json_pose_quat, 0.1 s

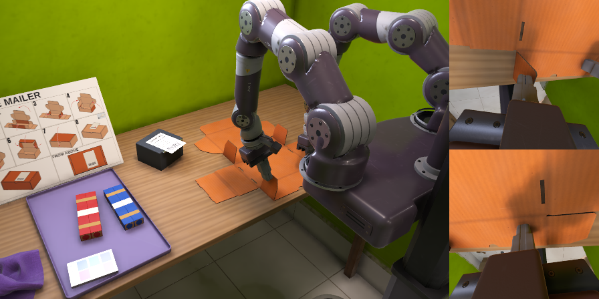R 349 -79 17, -21 13 -97, 0 -99 -14, 0. L 348 110 69, -20 -29 -94, 0 -96 29, 0. Base. Camera -356 730 790, 69 -46 -56, -54 -84 2
{"right": {"position": [0.349, -0.079, 0.017], "rotation": [0.069, -0.992, -0.008, 0.104], "gripper": 0.000}, "left": {"position": [0.348, 0.110, 0.069], "rotation": [0.148, 0.984, -0.015, -0.100], "gripper": 0.000}, "base": [0.000, 0.000, 0.000]}

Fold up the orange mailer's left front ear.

{"right": {"position": [0.348, -0.079, 0.009], "rotation": [0.068, -0.992, -0.008, 0.108]}, "left": {"position": [0.350, 0.084, 0.047], "rotation": [0.109, 0.989, -0.011, -0.101], "gripper": 0.005}}
